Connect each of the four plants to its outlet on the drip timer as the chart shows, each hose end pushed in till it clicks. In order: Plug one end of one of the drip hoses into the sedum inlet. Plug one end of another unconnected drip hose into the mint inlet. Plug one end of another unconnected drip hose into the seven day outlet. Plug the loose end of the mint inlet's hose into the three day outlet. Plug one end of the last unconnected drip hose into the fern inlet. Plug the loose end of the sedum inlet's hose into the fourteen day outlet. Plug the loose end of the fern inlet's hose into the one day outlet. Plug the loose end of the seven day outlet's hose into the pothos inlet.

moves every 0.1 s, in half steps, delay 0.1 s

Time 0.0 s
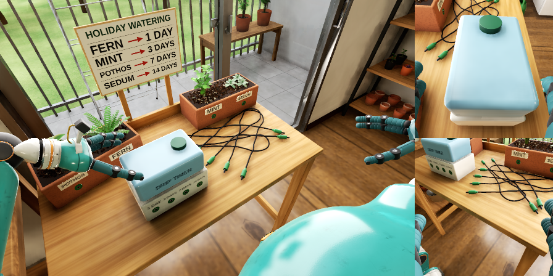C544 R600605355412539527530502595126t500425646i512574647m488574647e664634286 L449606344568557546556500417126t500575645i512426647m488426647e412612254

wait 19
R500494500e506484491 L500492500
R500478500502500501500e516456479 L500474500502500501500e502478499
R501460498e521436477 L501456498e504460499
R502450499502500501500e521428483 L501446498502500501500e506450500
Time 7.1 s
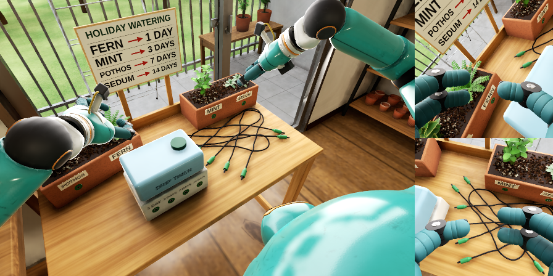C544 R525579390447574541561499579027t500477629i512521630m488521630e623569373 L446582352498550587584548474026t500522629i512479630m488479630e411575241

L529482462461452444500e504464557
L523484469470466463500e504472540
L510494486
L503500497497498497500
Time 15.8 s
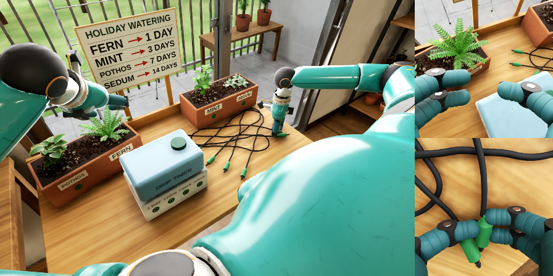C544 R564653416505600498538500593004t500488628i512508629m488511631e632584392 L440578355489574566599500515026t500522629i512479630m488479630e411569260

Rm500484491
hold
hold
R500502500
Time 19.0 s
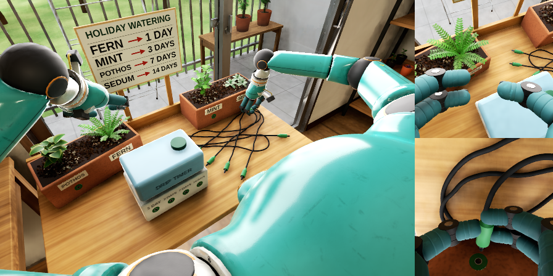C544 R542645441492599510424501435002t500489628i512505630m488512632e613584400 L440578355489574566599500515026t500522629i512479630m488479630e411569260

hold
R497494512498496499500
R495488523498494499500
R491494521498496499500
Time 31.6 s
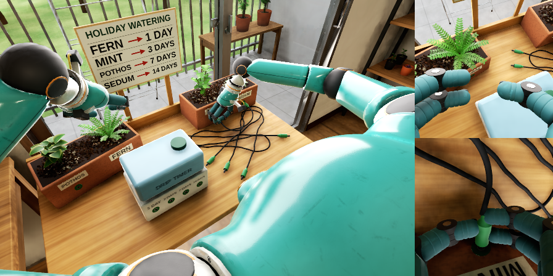C544 R507644424463593492432467434004t500487629i512507630m488511631e598592401 L440578355489574566599500515026t500522629i512479630m488479630e411569260

R484500525
R489500517
R497500505
R505500496
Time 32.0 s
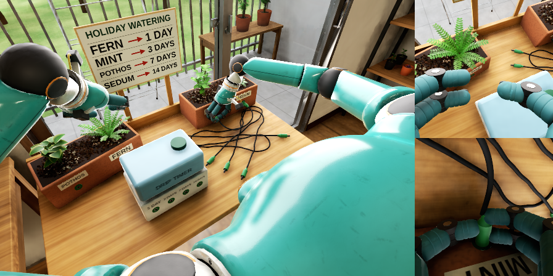C544 R505644426464593490432467435004t500488629i512507630m488511631e594592401 L441578355489574566599500515026t500522629i512479630m488479630e411569260

R506500494
Rt500514491i500489493m500485492
R503500495t500515491
Rt500515490i500488493m500484491
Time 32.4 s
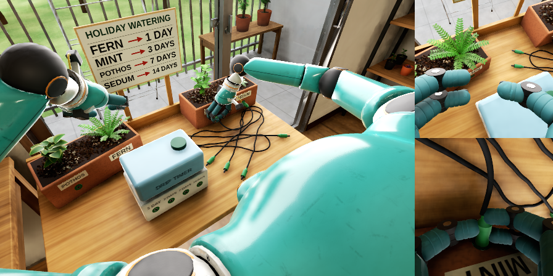C544 R505644426464593491432467435004t500488629i512507630m488511631e595592401 L440579355489574566599500515026t500522629i512479630m488479630e411569260

hold
R501500498t500510493i500494495m500490493
R499502502t500499498i500505499m500501497
Rt500491501i500512500m500509499
R501500503t500489502i500514501m500510500
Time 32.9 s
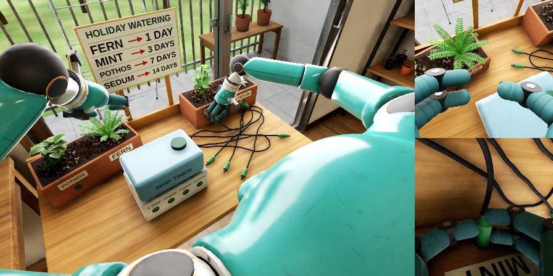C544 R505644426464593490432467435004t500487629i512507630m488511631e595592401 L440579355489574566599500515026t500522629i512479630m488479630e411569260

Ri500514501m500510500
Rt500496500i500507500m500505500
Ri500502500m500501500
Rt500501499i500499500
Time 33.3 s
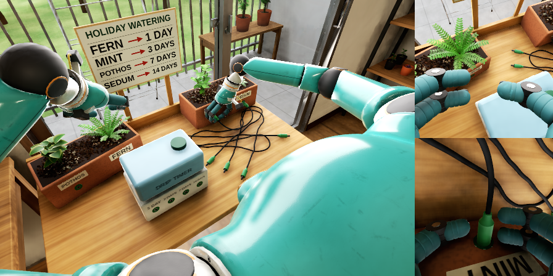C544 R505644427464593490432467435027t500477630i512521630m488521630e595592401 L440579355489574566599500515026t500522629i512479630m488479630e411569260

R503498499t500501500
R512484493
R520468484503494502500e531480504
R525466466513472509500e548480500
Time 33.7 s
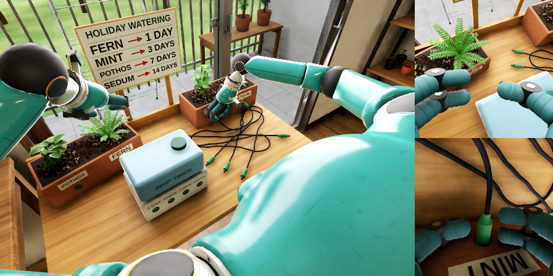C544 R507642426464593491432467434026t500478629i512522630m488521630e596591401 L440579355490574566599500515026t500522629i512479630m488479630e411569260

R525472447522448514500
R524482434529432514500
R521488428533426512500
R517492423535424508500
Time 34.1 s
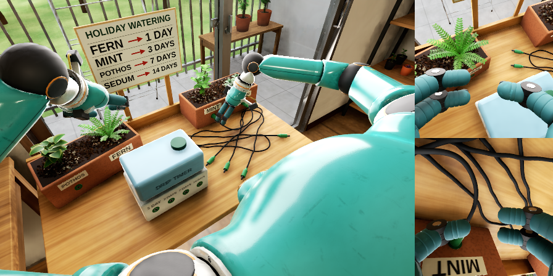C544 R512637414459591492468477408026t500478629i512522630m488521630e608588400 L440579355490574566599500515026t500522629i512479630m488479630e411569260

R515494422534424503500
R514500421533422497500
R509502420530420494500
R504506421527422489500
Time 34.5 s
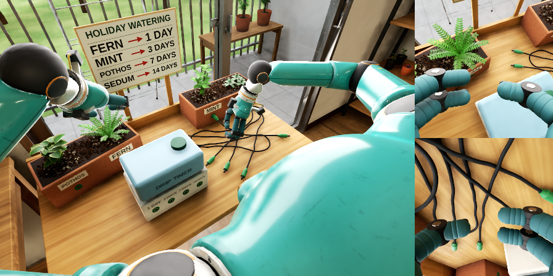C544 R516636397463593493525502403026t500478629i512522630m488521630e613587399 L440578355490574566599500515026t500522629i512479630m488479630e411569260

R500508423523422484500
R496506428519422479500
R493504434515424477500
R490506446511430476500
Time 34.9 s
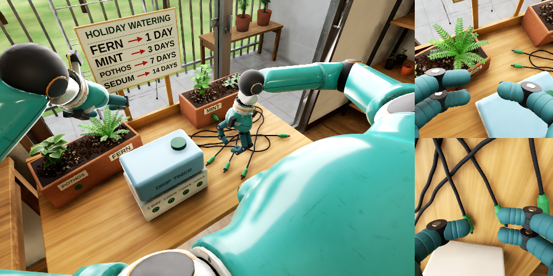C544 R517638382478597492570510429026t500478629i512522630m488521630e603586402 L440579355489574566599500515026t500522629i512479630m488479630e411569260

R491510458505440477500
R495506478503466485500
R499502494501488496500
R500500500
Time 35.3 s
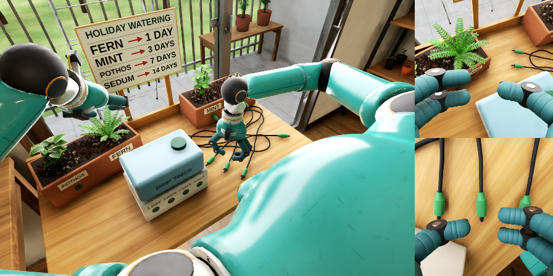C544 R516639373497600493594500465026t500478629i512522630m488521630e588586403 L440579355489574566599500515026t500522629i512479630m488479630e411569260

hold
R498506499500502500500
R497536501501508498500
R494566501501512498500
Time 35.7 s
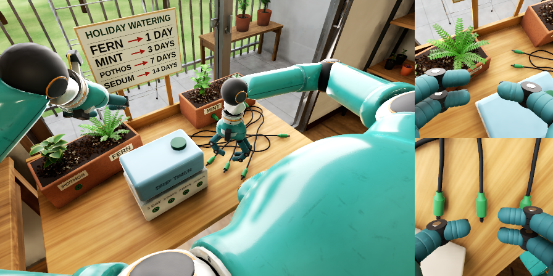C544 R515641373497600493593501464026t500478629i512522630m488521630e588586403 L440578355489574566599500515026t500522629i512479630m488479630e411569260

R496564502500508500500
R497544501
R500522500
hold
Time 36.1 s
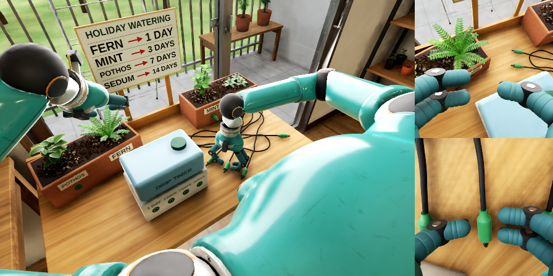C544 R515652374497600493592500460026t500478629i512522630m488521630e588592401 L440579355489574566599500515026t500522629i512479630m488479630e411569260

hold
hold
R500504500t500501500i500499500m500499500
R501506498t500504500i500495500m500495500
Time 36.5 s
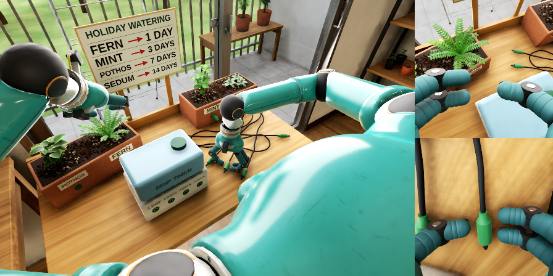C544 R515653374497600493592500460026t500478629i512522630m488521630e588593401 L440578355489574566599500515026t500522629i512479630m488479630e411569260

hold
Rt500504500m500495500
Rt500503500i500496501m500495500
Ri500496501m500495500
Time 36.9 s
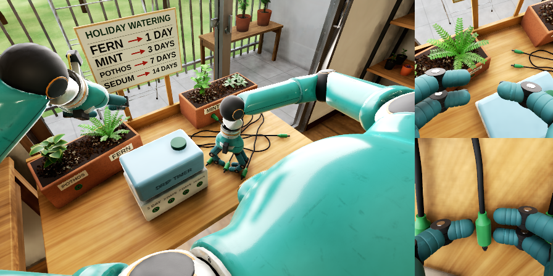C544 R515653374497600493592500460017t500482629i512517630m488516630e588593401 L440579355489574566599500515026t500522629i512479630m488479630e411569260

Rt500503500i500496501m500495500
Rt500503500i500496501m500495500
Rt500499500i500496501m500501500
Rt500498500i500496501m500501500
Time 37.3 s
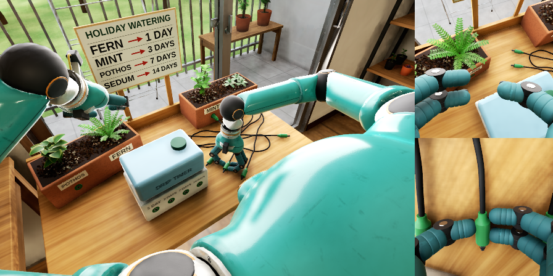C544 R515653374497600493592500460011t500484629i512513630m488512631e588593401 L440579355489574566599500515026t500522629i512479630m488479630e411569260

Rt500502499i500499500m500497499
Rt500510495i500495497m500491496
Rt500516491i500491495m500487493
Rt500516490i500490494m500487492
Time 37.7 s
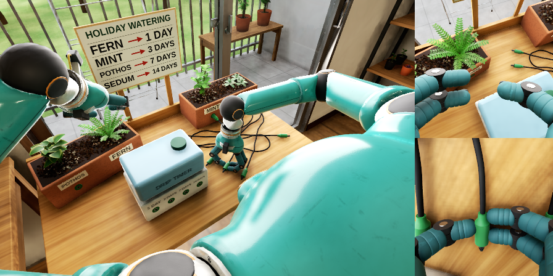C544 R515653373497600493592500460010t500484629i512511630m488511630e588593401 L440579355489574566599500515026t500522629i512479630m488479630e411569260

Rt500513492i500490495m500487493
Rt500511494i500491496m500488494
Rt500509495i500493497m500490495
Rt500510495i500492497m500489495
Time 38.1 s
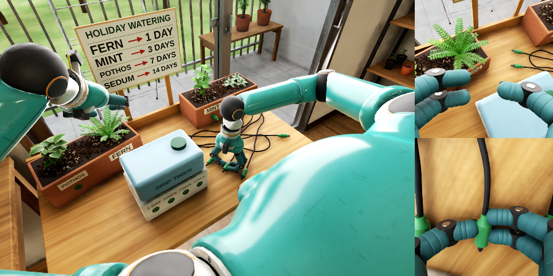C544 R515653374497600493592500460006t500487628i512510629m488511630e588593400 L440578355489574566599500515026t500522629i512479630m488479630e411569260

Rt500512493i500491496m500487494
R500492500500502500500t500515491i500489494m500485492
R501474503497506501500
R505456508488518500500t500513493i500490495m500487493e513474509
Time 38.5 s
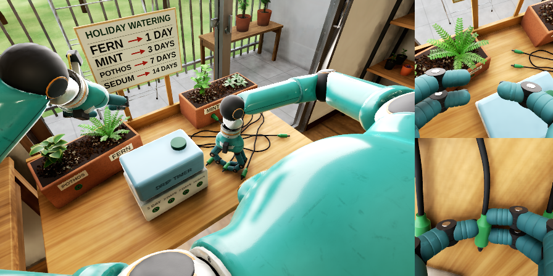C544 R515652373497600493591500459006t500487628i512509629m488511631e588593401 L440579355489574566599500515026t500522629i512479630m488479630e411569260

R508448513469542496500t500510494i500492496m500489494
R508448517455562492500
R502452518453572488500t500512493i500491495m500487493
R496454509455574485500t500511494i500492496m500488494
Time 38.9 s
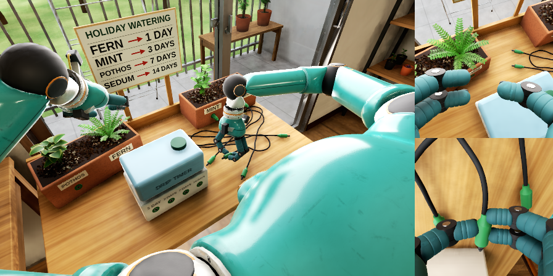C544 R516641376494595471571483432006t500487628i512509630m488511631e593589402 L440578355489574566599500515026t500522629i512479630m488479630e411569260

R496454499458576480500
R502456487464578479500
R511462469471578479500e547484497
R516472450476576478500
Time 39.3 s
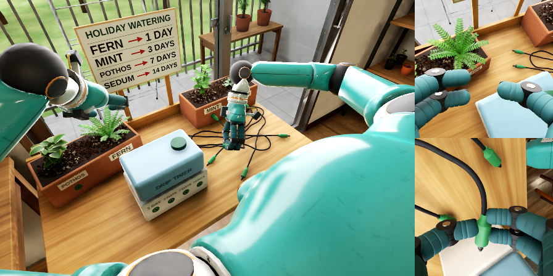C544 R516631374483585451520454414006t500487629i512509630m488511631e600588402 L440579355490574566599500515026t500522629i512479630m488479630e411569260

R513484437481572481500
R500496426488566485500
R483508420493558488500
R467518419495550492500 L504508501500502500500
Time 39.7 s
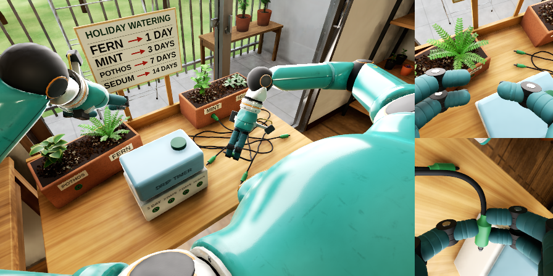C544 R517629359468583454470445422006t500487629i512509630m488511631e610586400 L440578355490574566599500515026t500522629i512479630m488479630e411569260

R450526422496542495500t500512493i500491495 L515524503500508500500
R441530426497538498500 L530544505500516500500
R434532429499536502500 L543564504500522500500
R431534434499532502500t500513492i500490494m500486493 L548576503503526499500
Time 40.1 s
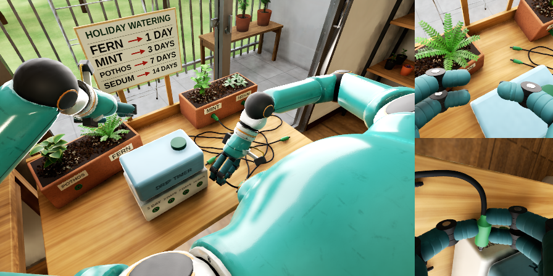C544 R506635343457583464447444436006t500487629i512509630m488511631e599594400 L445585356495574567600500507026t500522629i512479630m488479630e411572260

R434534440499528502500t500515491i500489494m500485492 L548580503506530499500
R440532454501524503500t500516490i500488493m500484491 L544576502506530499500
R450528470502518501500 L533562500503524499500
R466522483500512500500 L523544501503514499500
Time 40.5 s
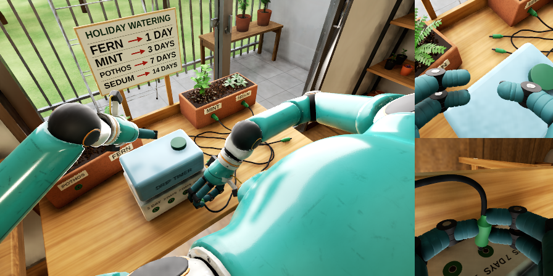C544 R493641332449582472437443447005t500487629i512509630m488511631e581607394 L455600357508573568599500488026t500522629i512479630m488479630e413583257

R484512492t500513492i500490494m500486492 L512522500
Rt500511494i500492496m500488494 L503506499500502500500
hold
hold
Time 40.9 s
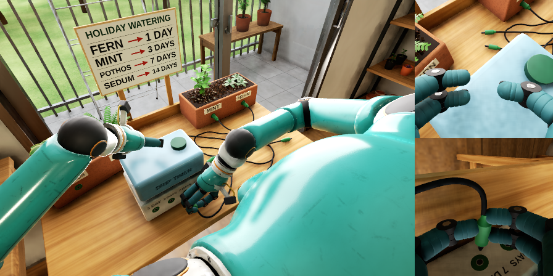C544 R489644330448582475435443450006t500487629i512509630m488511631e576610391 L458606357513572568598500481026t500522629i512479630m488479630e414587256

hold
hold
hold
hold
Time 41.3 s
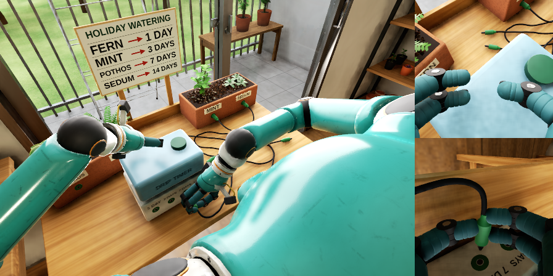C544 R489644330448582475435443450006t500487629i512509630m488511632e576611391 L458606357513572568598500481026t500522629i512479630m488479630e413587256

hold
hold
hold
hold
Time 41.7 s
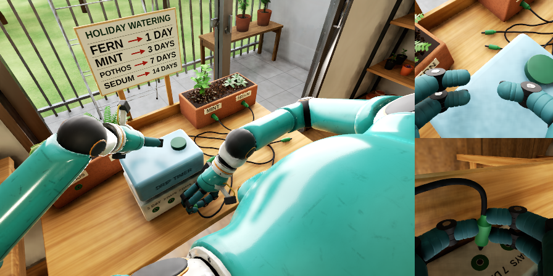C544 R489644330448582475435443450006t500487629i512509630m488511632e576611391 L458606357513572568598500481026t500522629i512479630m488479630e413587256

R497500515510492507500 L500512500
R495500530518482512500 L500522500
R493502526513486509500 L500522500
R490504515 L500516500
